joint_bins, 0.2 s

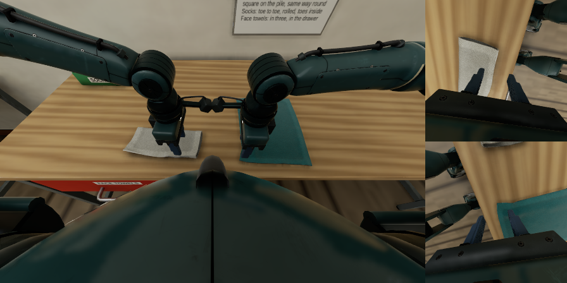R joints 97 35 -95 129 91 -86 7, 326 -92 933, 6 0 -100, 100 -6 6, 51. L joints 117 32 -115 127 100 -69 -5, 337 97 932, 5 0 -100, -100 7 -5, 51. Torso joints 354. Base. Head 0 55. Camera 101 0 1271, 58 0 -82, 0 -100 0

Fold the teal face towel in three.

128 128 128 128 128 128 128 117 128 128 128 128 128 128 128 119 128 128 100 128 128 128
